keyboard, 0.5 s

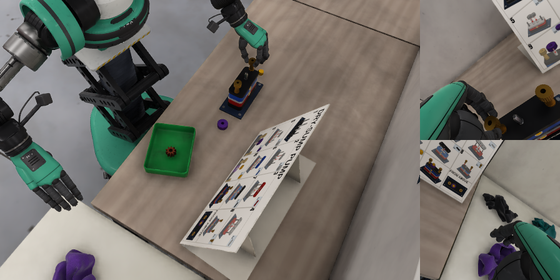R -345 790 351, 0 100 0, 74 0 -67, 96, tips 15 -12 123, 21 106 124, 4 106 125, -13 107 122, -28 104 102. L 145 859 813, 8 100 -4, -86 9 50, 16, tips 15 -30 125, 21 -61 126, 4 -62 125, -13 -55 122, -27 -57 109. Base. Camera 997, 1 86 51, 100 -1 0

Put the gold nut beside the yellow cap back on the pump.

L> f3 x15 thumb -1 0 0
